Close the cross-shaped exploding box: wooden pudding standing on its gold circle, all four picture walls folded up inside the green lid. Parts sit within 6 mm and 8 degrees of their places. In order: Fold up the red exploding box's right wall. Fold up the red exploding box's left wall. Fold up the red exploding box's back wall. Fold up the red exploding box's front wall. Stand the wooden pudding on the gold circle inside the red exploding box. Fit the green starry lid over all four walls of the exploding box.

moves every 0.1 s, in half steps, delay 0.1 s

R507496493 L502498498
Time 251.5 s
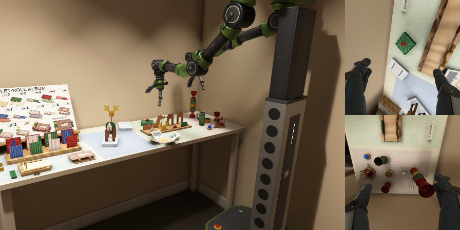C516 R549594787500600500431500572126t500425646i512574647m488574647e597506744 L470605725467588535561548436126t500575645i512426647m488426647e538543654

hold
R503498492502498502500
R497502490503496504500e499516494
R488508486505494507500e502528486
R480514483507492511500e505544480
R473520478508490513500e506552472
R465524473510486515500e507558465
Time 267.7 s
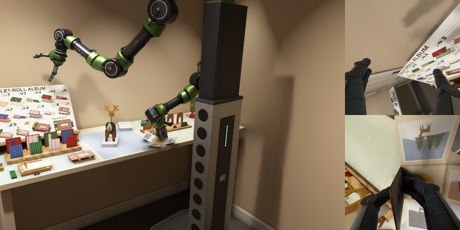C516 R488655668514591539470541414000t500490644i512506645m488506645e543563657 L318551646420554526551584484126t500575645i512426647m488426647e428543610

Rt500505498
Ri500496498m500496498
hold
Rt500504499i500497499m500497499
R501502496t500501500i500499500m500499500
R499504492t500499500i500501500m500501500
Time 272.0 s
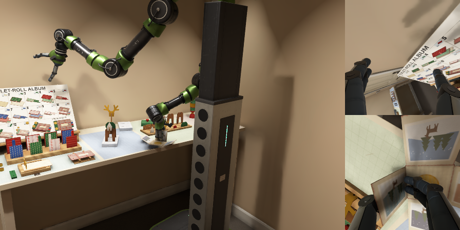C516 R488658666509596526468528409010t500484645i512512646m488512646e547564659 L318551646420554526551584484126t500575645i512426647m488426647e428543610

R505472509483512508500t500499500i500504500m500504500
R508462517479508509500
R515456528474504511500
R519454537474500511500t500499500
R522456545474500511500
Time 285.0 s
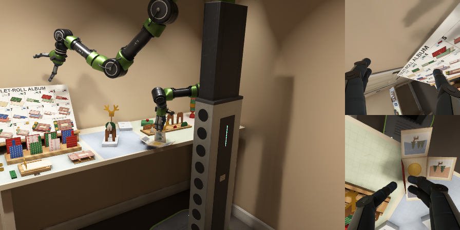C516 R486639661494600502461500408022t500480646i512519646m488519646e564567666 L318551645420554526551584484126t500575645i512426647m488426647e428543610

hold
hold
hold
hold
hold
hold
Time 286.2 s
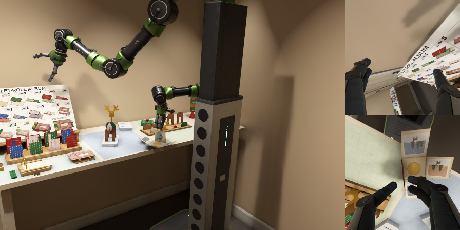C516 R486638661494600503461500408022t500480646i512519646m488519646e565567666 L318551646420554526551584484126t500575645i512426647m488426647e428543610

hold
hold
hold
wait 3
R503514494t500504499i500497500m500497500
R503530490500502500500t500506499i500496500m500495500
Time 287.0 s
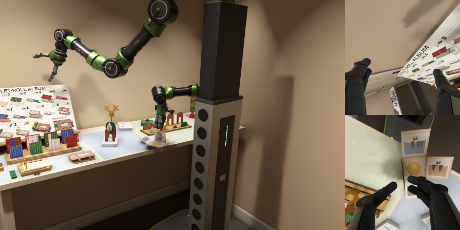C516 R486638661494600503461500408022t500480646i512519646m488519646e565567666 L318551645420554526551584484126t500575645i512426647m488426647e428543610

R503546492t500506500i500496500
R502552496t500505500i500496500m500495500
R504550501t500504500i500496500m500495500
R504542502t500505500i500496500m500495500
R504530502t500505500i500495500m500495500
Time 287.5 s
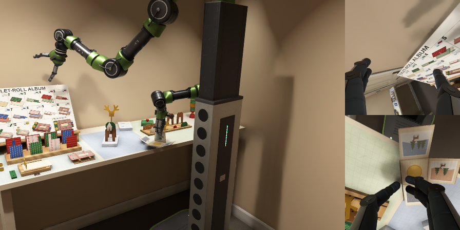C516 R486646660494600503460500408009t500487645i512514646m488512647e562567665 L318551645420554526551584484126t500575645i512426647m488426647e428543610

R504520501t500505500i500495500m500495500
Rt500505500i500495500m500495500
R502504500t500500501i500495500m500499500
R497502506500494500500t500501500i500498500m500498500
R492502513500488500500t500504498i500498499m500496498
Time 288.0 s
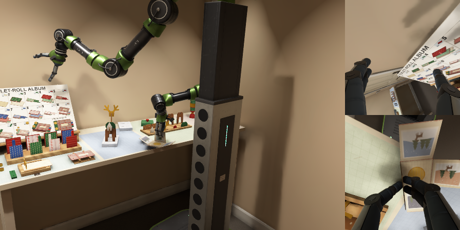C516 R486650661494600503460500408000t500492646i512508647m488508647e561567665 L318551645420554526551584484126t500575645i512426647m488426647e428543610

R485500520500480500500t500508496i500497498m500494497
R479500525500472500500t500510495i500495497m500493497
R474500529500466500500i500494497
R472498531500462500500m500493497
R472498531500462502500
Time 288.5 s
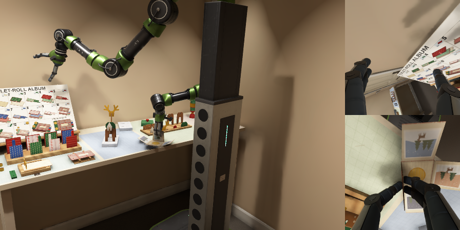C516 R482650664494600502473500404000t500493645i512508646m488507647e561567665 L318551646420554526551584484126t500575645i512426647m488426647e428543610

R472498529500464502500
R477498525500470502500
R483498520502474500500
R490500513
hold
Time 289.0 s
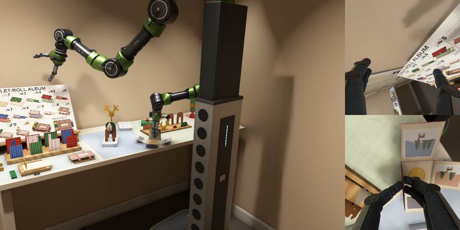C516 R477650670494600500496500400000t500493645i512508646m488507647e561567665 L318551646420554526551584484126t500575645i512426647m488426647e428543610

hold
R502498500
R502498500
hold
Rt500506497i500495498m500495498
Rt500502499i500498499m500498499
Rt500499500i500501500m500501500
Rt500498500i500502500m500502500
Rt500497500i500504500m500503500
Rt500496500i500505500m500504500
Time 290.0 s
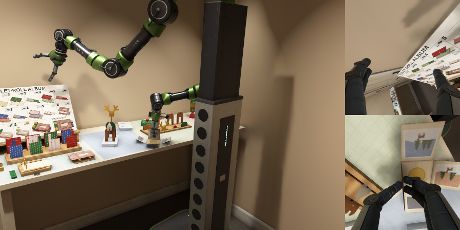C516 R476650671494600500500500400000t500492645i512509646m488508647e561567665 L318551646420554526551584484126t500575645i512426647m488426647e428543610

Rt500489500i500510500m500510500
Ri500507500
hold
hold
R502496500
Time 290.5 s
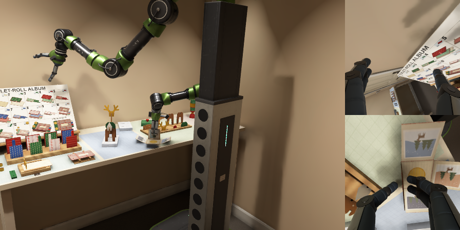C516 R476650671494600500500500400020t500481645i512518646m488518647e561567665 L318551646420554526551584484126t500575645i512426647m488426647e428543610

R502492498i500501500
R502484498
R504466497
R502448496
R502438496
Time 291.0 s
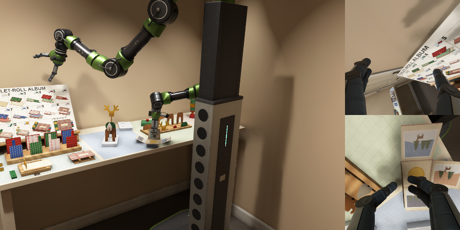C516 R476648670494600500500500400022t500480645i512519646m488519647e561567666 L318551646420554526551584484126t500575645i512426647m488426647e428543610

R502440496
R504456497
hold
hold
R502496500
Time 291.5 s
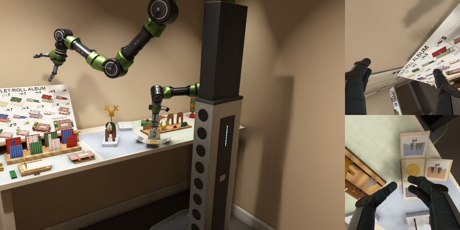C516 R476638670494600500500500400022t500480645i512519646m488519647e564567666 L318551645420554526551584484126t500575645i512426647m488426647e428543610

hold
hold
hold
R500502472506500501500t500496500i500504500m500505500
R498504439512502500500t500488500i500512500m500512500
R497512401518502498500
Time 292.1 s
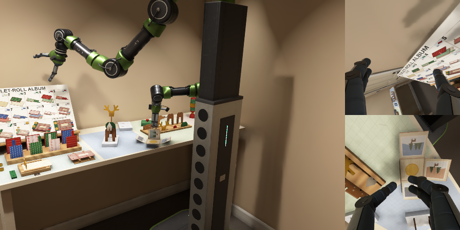C516 R476638668494600502500502400026t500478645i512521646m488521647e563567666 L318551646420554526551584484126t500575645i512426647m488426647e428543610

R496520376524504499500
R494530362528504500500
R494538360528504500500
R496542376526504499500
R499542401520504499500
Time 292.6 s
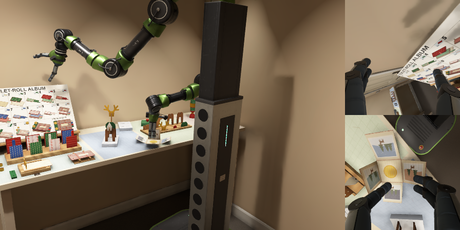C516 R474644644495598520497519402046t500468645i512531646m488531647e550565657 L318551645420554526551584484126t500575645i512426647m488426647e428543610

R502530438514502500500
R504516468
hold
hold
hold
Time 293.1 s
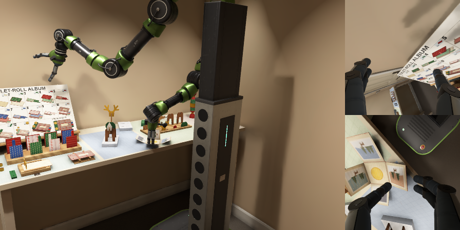C516 R474648633495596528496528404046t500468645i512531646m488531647e539560646 L318551645420554526551584484126t500575645i512426647m488426647e428543610

hold
R504512502500500498500t500504500i500496500m500495500
R505526507t500505500i500495500
R504536513t500505500m500494500
R504536515t500505500i500495500m500494500
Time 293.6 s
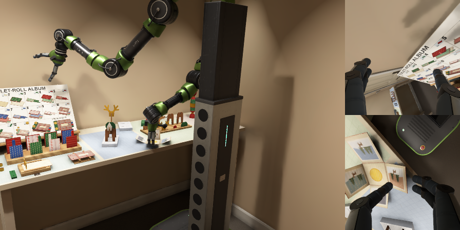C516 R474651634496596528496528404039t500472645i512528646m488527647e538559645 L318551645420554526551584484126t500575645i512426647m488426647e428543610

R504530515t500505500i500495500m500494500
R503522510t500505500m500494500
R503514506t500505500i500495500m500494500
Rt500505500i500496500m500494500
R504500502t500505500i500496500m500494500
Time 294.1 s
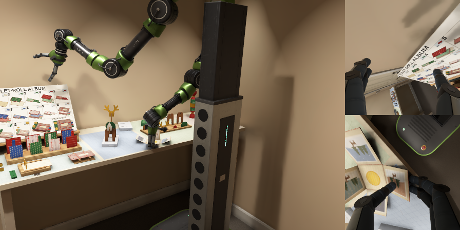C516 R475656636496596528496528404024t500479645i512521646m488519647e535558644 L318551646420554526551584484126t500575645i512426647m488426647e428543610

Rt500505500i500496500m500494500
Rt500505500i500496500m500494500
Rt500505500i500496500m500494500
R504496501t500505500i500496500m500494500
Rt500499500i500496500m500499499
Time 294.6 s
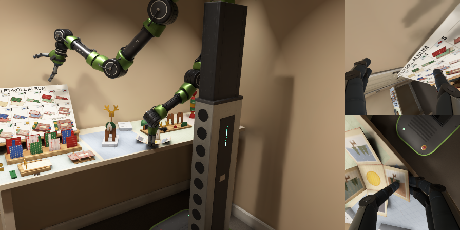C516 R475656636496596528496528404011t500485646i512516646m488511647e535558644 L318551646420554526551584484126t500575645i512426647m488426647e428543610

R504494502t500499500i500495500
R504494502i500495500m500500499
R503490504i500495500
R501486508498502500500i500495500
R498482512486506500500i500495500
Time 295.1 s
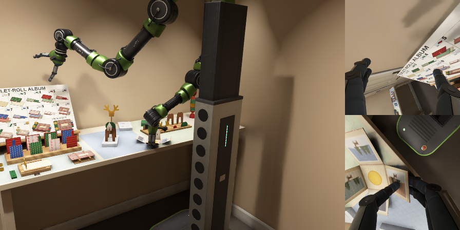C516 R475655637496596528496528404008t500485646i512509647m488511647e537559645 L318551645420554526551584484126t500575645i512426647m488426647e428543610

R496480518473510503500t500501500i500499500
R495480524465514504500t500505499i500498499m500497499
R494480528461516505500t500508497i500496498m500494498
R496482530459516505500t500509496i500494497m500493497
R496484530459516507500t500507497
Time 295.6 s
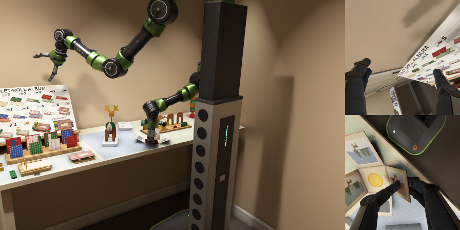C516 R473651640496600509488508401003t500488645i512507646m488509646e544563653 L318551646420554526551584484126t500575645i512426647m488426647e428543610

R498486532459516509500i500494497m500494498
R500488532459516509500
R502492534461516509500i500495498
R504494535460516511500
R506496535460516511500
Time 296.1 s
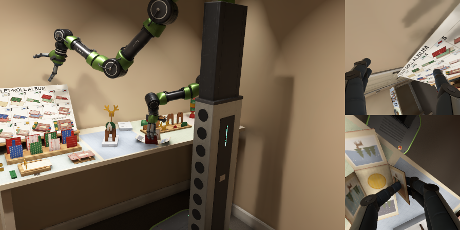C516 R473649646491598481478480405000t500489644i512505645m488507646e553566662 L318551645420554526551584484126t500575645i512426647m488426647e428543610

R508500535462516511500
R509502537473510509500
R511504538485506506500
R513510538
R515516538
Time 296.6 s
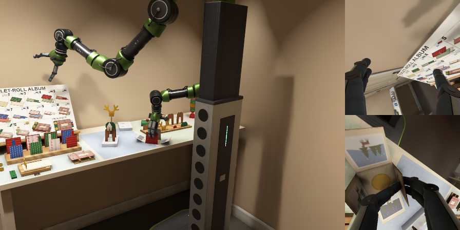C516 R474649653483591463472460413000t500490644i512504645m488507646e560567666 L318551646420554526551584484126t500575645i512426647m488426647e428543610

R515522536
R516526532
R513528526
R512528520
R508520513
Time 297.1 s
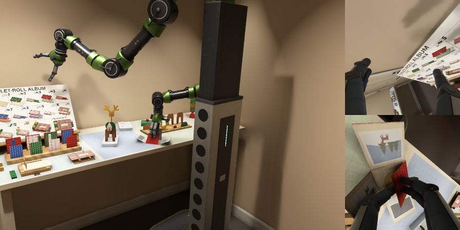C516 R476653660483591463472459413000t500489644i512504645m488506645e562567667 L318551646420554526551584484126t500575645i512426647m488426647e428543610

hold
Rt500507497i500497499m500497499
hold
hold
R506504503t500504499i500498500m500498500
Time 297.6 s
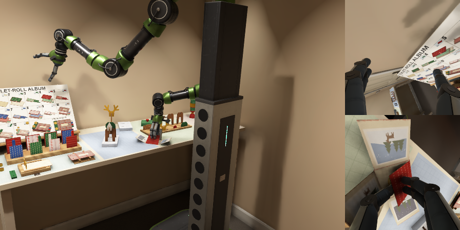C516 R476655661483591462472459413001t500488645i512506645m488507645e562567667 L318551645420554526551584484126t500575645i512426647m488426647e428543610

R505506507t500499500i500499500m500499500
R507510509506500497500t500498500i500501500m500501500
R507512511511500495500t500498500i500503500m500503500
R507512511517500494500t500498499i500504500m500504500
R507512511521500493500t500494499i500510500m500510500
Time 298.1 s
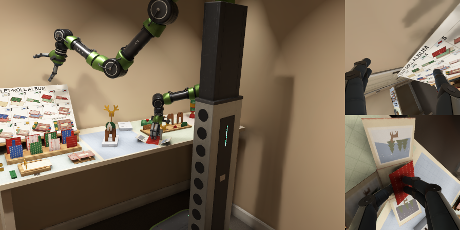C516 R476656663484592465472461412009t500483646i512509645m488509646e562567667 L318551645420554526551584484126t500575645i512426647m488426647e428543610

R507510509527500491500t500493499i500511501m500511500
R505508509527500491500t500494499i500512501m500511500
R503504504521500495500t500494500i500509501m500505501
R504502502513500496500t500496501i500505501m500502501
Rt500501500i500497500m500497500
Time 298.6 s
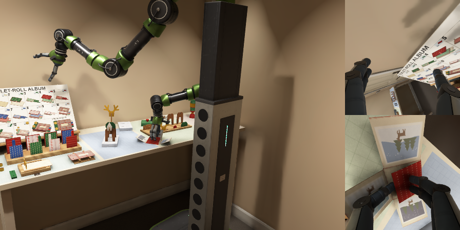C516 R477658665488597479470476408028t500478644i512523646m488522646e559567666 L318551645420554526551584484126t500575645i512426647m488426647e428543610

Rt500505500i500493499m500495499
Rt500506499i500492498
Rt500506499m500495499
Rt500506498i500493498
Rt500506498m500495499
Ri500494499
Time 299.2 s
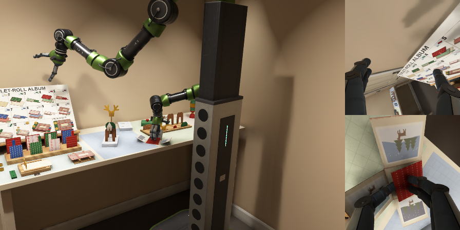C516 R477658665489597480470478407023t500480645i512520646m488519646e558567666 L318551646420554526551584484126t500575645i512426647m488426647e428543610

hold
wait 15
R503496504502492500500i500495499m500496499
R501490506502486500500t500502500i500498500m500499500
R500476500508486499500t500497501i500502501m500503501
R498464488514490498500t500495501i500504500m500505500
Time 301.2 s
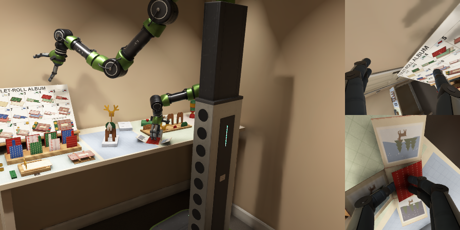C516 R477657665489597480473478406021t500481644i512519646m488518646e559567666 L318551645420554526551584484126t500575645i512426647m488426647e428543610

R494456471523496495500t500495501m500505500
R491452459527498493500i500503500m500503500
R487454446527500493500
R486460438525500493500
R485470428
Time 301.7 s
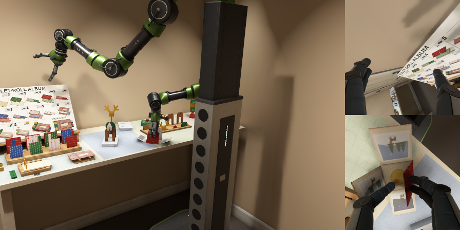C516 R476649660493600493476492403030t500476645i512523646m488523646e556566664 L318551645420554526551584484126t500575645i512426647m488426647e428543610

R482476423510500497500
R488474440
R494468465
R500460486
R502456496
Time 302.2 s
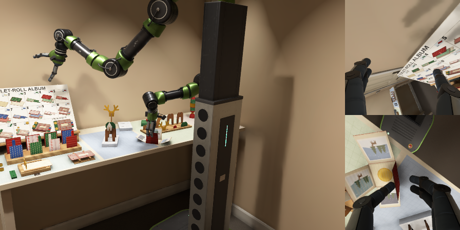C516 R473644648495600502476501403030t500476645i512523646m488523646e549565659 L318551645420554526551584484126t500575645i512426647m488426647e428543610

R504466501
R502478500
hold
hold
hold
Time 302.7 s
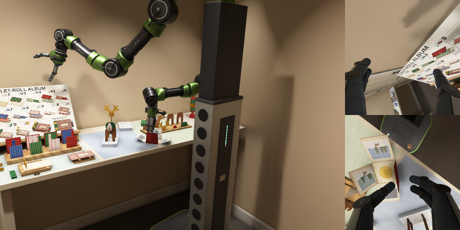C516 R473638647495600501476500403030t500476645i512523646m488523646e551565660 L318551646420554526551584484126t500575645i512426647m488426647e428543610

hold
R506500517498498500500t500495500i500505500m500504500
R512502536498498498500t500487500i500513500m500513500
R517504559499496496500t500480500i500521500m500521500
R519506571499496494500t500475500i500525500m500526500
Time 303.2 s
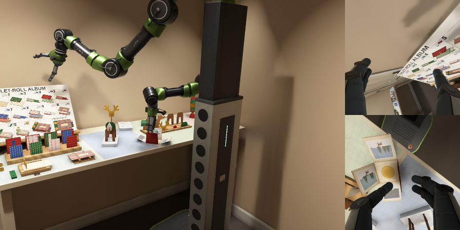C516 R473638650496600501477500403045t500468646i512530647m488530647e551565660 L318551645420554526551584484126t500575645i512426647m488426647e428543610

R520506577499496494500t500473500i500527500m500528500
R517506571499496496500t500474500i500528500m500528500
R514512550t500479500i500520500m500520500
R509520527500498498500i500514500m500514500
R503528506t500492499i500507499m500507499
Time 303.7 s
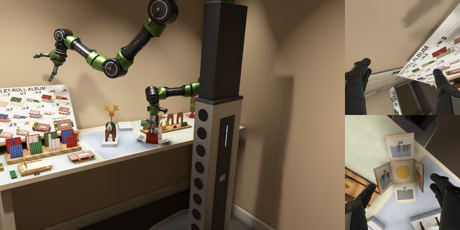C516 R476640664500600499479499402121t500430646i512568647m488569647e556566664 L318551646420554526551584484126t500575645i512426647m488426647e428543610

R501534494
R500530488
R500522488t500499500i500501500
R503512490
R503506494
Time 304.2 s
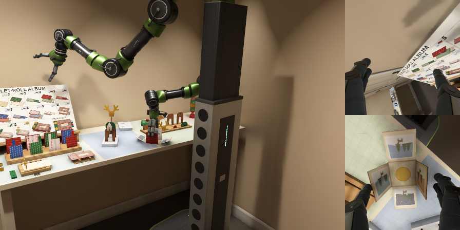C516 R476645663500600500480500402126t500425645i512574646m488574646e554566663 L318551645420554526551584484126t500575645i512426647m488426647e428543610

hold
hold
hold
Rt500504500i500496500m500495500
Rt500512500i500488500m500487500
Rt500512500i500488500m500488500
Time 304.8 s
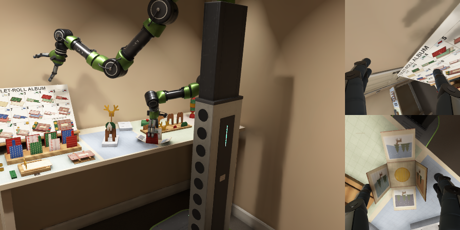C516 R476646662500600500480500402126t500426646i512573647m488573646e553566663 L318551646420554526551584484126t500575645i512426647m488426647e428543610

Rt500511500i500489500m500488500
Rt500511500i500489500m500490500
Rt500504500i500496500m500495500
Rt500504500i500496500m500496500
Rt500501500i500500499m500499500
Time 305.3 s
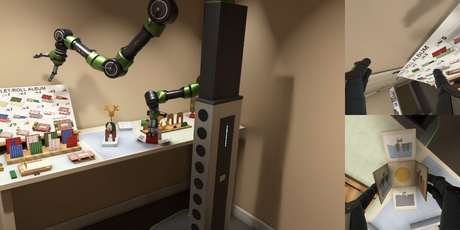C516 R476646662500600500480500402095t500443646i512556647m488555647e553566663 L318551646420554526551584484126t500575645i512426647m488426647e428543610

Rt500504500i500497500m500496500
Rt500501500i500501500m500499500
Rt500504500i500497500m500496500
Rt500501500i500499500m500501500
Rt500503500i500497500m500498500
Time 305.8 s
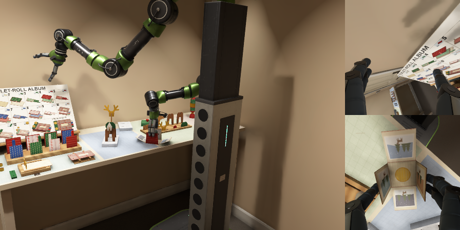C516 R476646662500600500480500402091t500445646i512555647m488552647e553566663 L318551645420554526551584484126t500575645i512426647m488426647e428543610

Rt500506500i500495500m500495500
Rt500499500i500499500m500501500
Rt500498500i500501500
hold
hold
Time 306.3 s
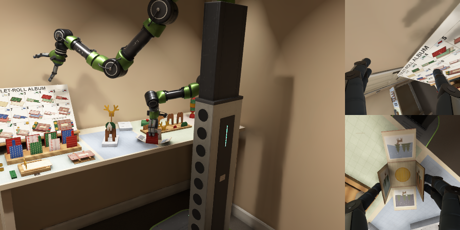C516 R476646662500600500480500402088t500447646i512552647m488552647e553566663 L318551645420554526551584484126t500575645i512426647m488426647e428543610

hold
Rt500495500i500505500m500505500
R502498500t500492500i500508500m500507500
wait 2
R502496500
R502492500m500501500
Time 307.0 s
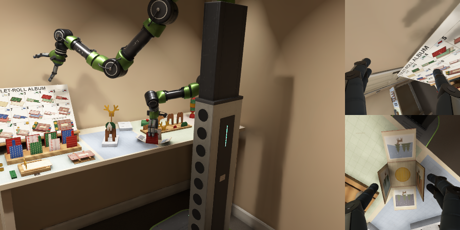C516 R476646662500600500480500402103t500439646i512560647m488559647e553566663 L318551645420554526551584484126t500575645i512426647m488426647e428543610

R504486501
R504476501
R504468501
R502464500
R504466499
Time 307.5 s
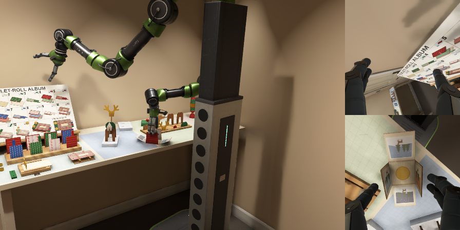C516 R476642662500600500480500402104t500439646i512560647m488560647e554566663 L318551646420554526551584484126t500575645i512426647m488426647e428543610

R504474499
hold
R502494500
hold
hold
R502498500
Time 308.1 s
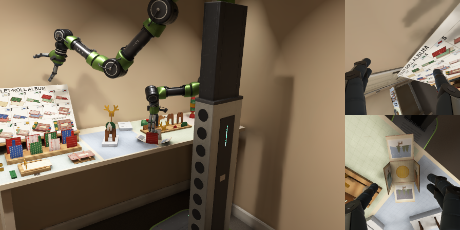C516 R476638662500600500480500402104t500439646i512560647m488560647e555566664 L318551645420554526551584484126t500575645i512426647m488426647e428543610

R500498500500498500500t500503500i500496500m500496500
R494492501498486498500t500511500i500489500m500488500
R483488504499472496500i500489500
R471486508497452494500t500511500i500489500m500489500
R460488511495438491500t500511500i500489500m500488500
R454494512493428489500t500511500i500488500m500488500
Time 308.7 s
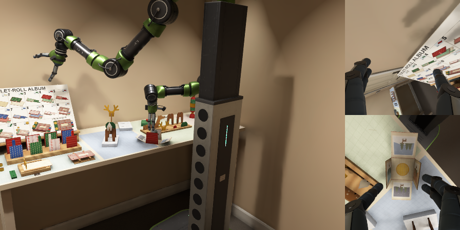C516 R472637663503600499497499400080t500451646i512548647m488547647e554566664 L318551645420554526551584484126t500575645i512426647m488426647e428543610

R450500514491424489500t500511500i500488500m500488500
R448506513491422491500t500511500i500489500m500490500
R450512512489422491500t500505500i500495500m500495500
R452516512487422492500t500505500i500495500m500496500
R452520512485422492500t500504499m500497499
